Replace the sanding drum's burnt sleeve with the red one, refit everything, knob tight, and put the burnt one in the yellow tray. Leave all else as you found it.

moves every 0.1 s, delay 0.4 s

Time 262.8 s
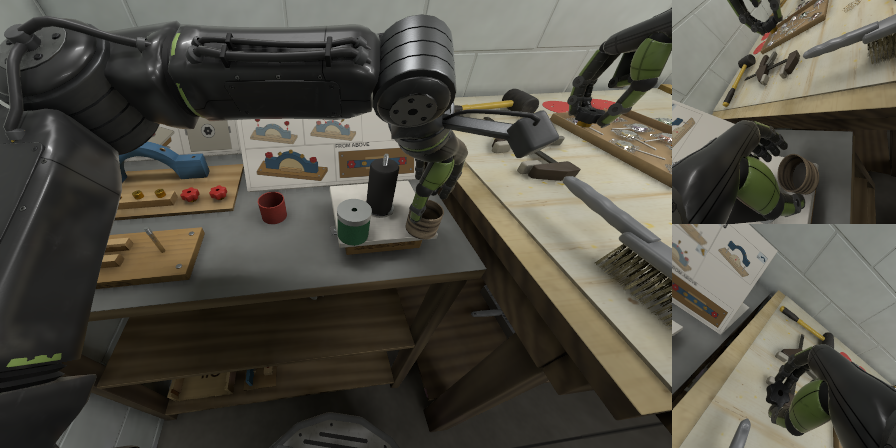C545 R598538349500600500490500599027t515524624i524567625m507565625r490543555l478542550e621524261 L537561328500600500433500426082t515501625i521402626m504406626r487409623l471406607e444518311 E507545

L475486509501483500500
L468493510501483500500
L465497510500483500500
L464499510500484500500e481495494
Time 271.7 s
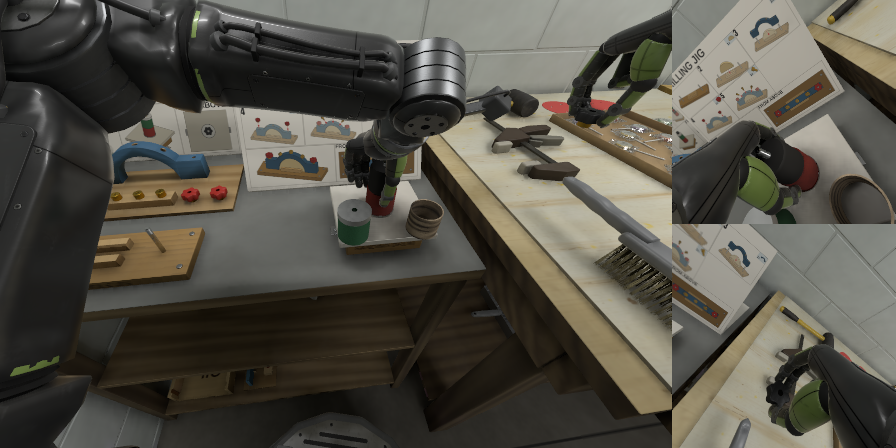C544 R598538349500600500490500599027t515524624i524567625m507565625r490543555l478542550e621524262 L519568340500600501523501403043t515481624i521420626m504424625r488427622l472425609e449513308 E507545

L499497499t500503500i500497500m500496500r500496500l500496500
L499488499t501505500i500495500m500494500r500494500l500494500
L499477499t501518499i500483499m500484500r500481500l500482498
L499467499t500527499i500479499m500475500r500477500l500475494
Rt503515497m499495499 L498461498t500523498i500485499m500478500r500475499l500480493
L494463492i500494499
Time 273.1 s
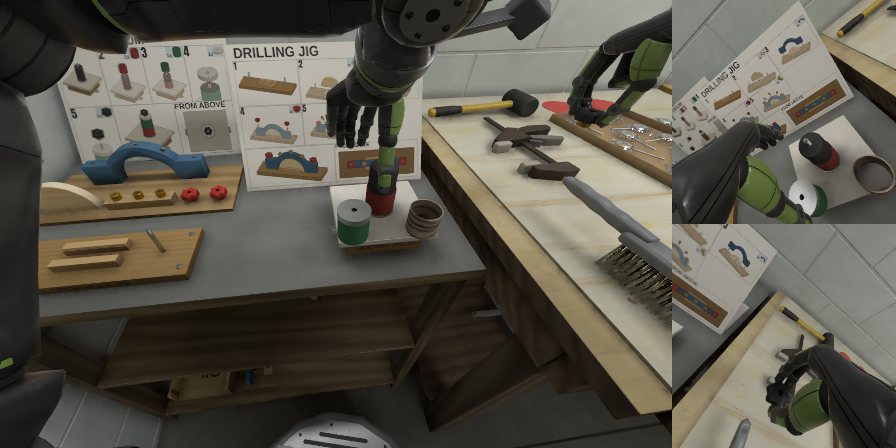C545 R598538349500600500490500599027t516524625i524567625m506565626r490543555l478542550e621524262 L510549328500600501523501403096t515512623i521394624m503394625r487393621l472395602e439503301 E507545

hold
hold
hold
hold
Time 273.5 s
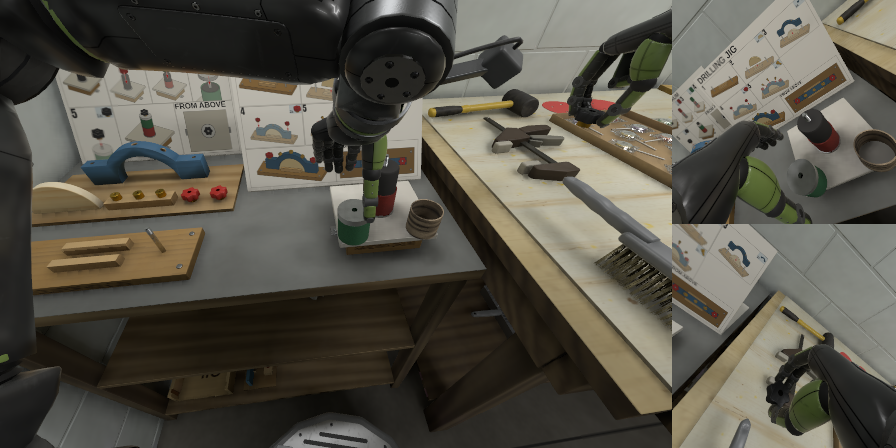C545 R598538349500600500490500599027t515524625i524567625m506565626r490543555l478542550e621524261 L508556324500600500523500403096t515512623i521394624m503394625r487393621l472395602e437505302 E507545

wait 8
L499510499t500485501i500515501m501511500r500511500l500508504e501501501
L499521498t500484501i500517501m501512500r500513500l500509505
L499526498t500486500i500514500m500512500r500512500
L498525498t500488500i500513500m500512500r500512500l500507503
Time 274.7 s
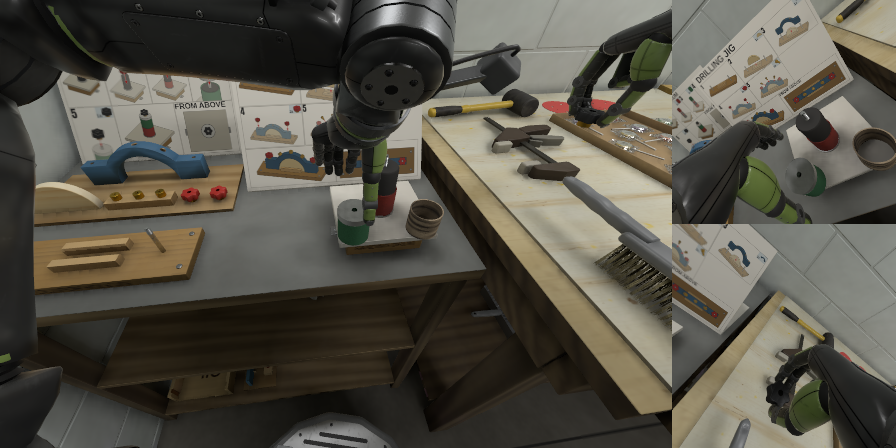C545 R598538349500600500490500599027t515524625i524567625m506565626r490543555l478542550e621524262 L508556324500600500523500403096t515512623i521394624m503394625r487393621l472395602e437505302 E507545

L499518498t500486500i500513500m500512500r500512500l501509503
L499511499t500486500i500513500m500512500r500512500l501510502
L499505499t500489500i500510500m500512500r500512500l500514501
Lt500503500i500498500m500512500r500511500l500511500
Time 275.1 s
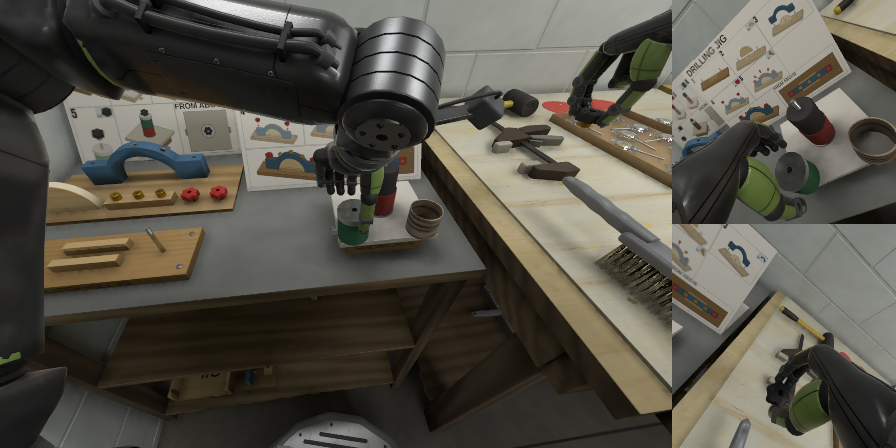C545 R598538349500600500490500599027t515524625i524567625m506565626r490543555l478542550e621524261 L508566324500600500523500403066t515493624i521414625m504410625r488409621l472405607e438508305 E507545

Lt500495500i499503500m500498500r500504500
Lt501486498i499508499m500498499
Lt501478496i499510498m500499498
L498498499t501481496m500502499
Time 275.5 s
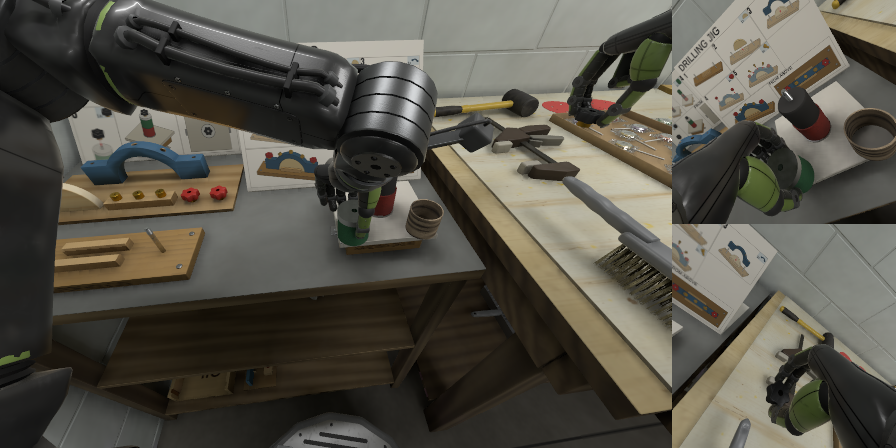C545 R598538349500600500490500599027t515524625i524567625m506565626r490543555l478542550e621524262 L508569324500600500523500403047t515485625i522423626m504424626r488425622l473422610e438510306 E507545

L498495500t502481496i500514498m500506499r500503500l500503500
L499488500i500516498
L499480499t502483497
L499469499
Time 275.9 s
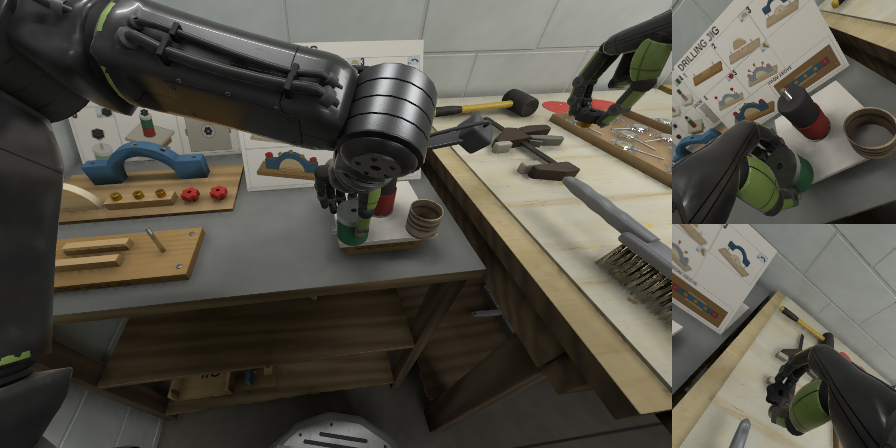C545 R598538349500600500490500599027t515524625i524567625m506565626r490543555l478542550e621524262 L508569324500600500523500403045t515481624i521421625m504421625r488426622l473424609e438510306 E507545

L499460500e498484488
L499455500e499483486
L500454500e501485487
L504458506
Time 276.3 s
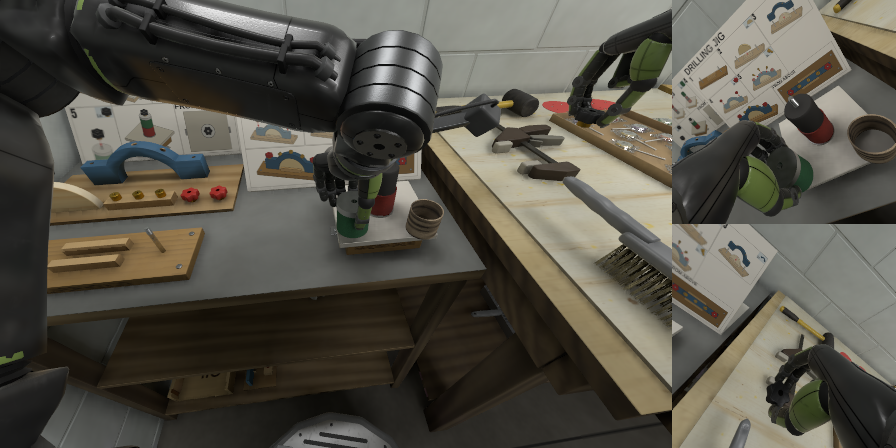C545 R598538349500600500490500599027t515524625i524567625m506565626r490543555l478542550e621524261 L508561324500600500523500403045t515482624i522423626m504422625r488429622l473427609e437507304 E507545

Rt501515497i498490497m500495498 L510465514
L518480524
L523494531
L523504530501500500500
